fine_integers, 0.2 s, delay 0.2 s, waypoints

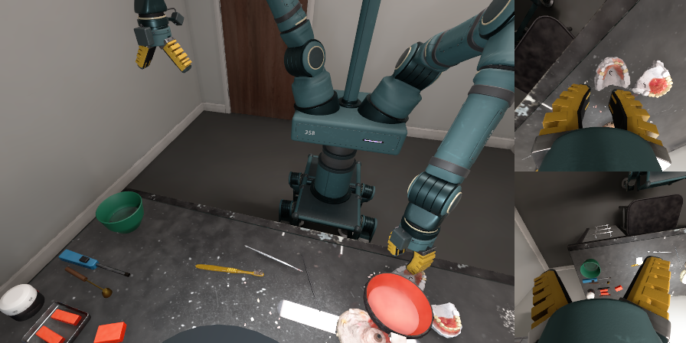R 411 -495 400, 0 0 -100, 0 100 0, 87. L 578 170 70, 8 7 -99, 78 61 10, 29. Camera 993 -53 618, -73 -24 -64, -30 95 -2
41073,-49528,40046,23,31412,-2,8701,57805,17040,6995,13571,27826,1458,2886

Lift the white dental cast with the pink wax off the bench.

41058,-49528,40058,26,31411,-2,8699,57787,17035,7029,13476,27854,1461,2731
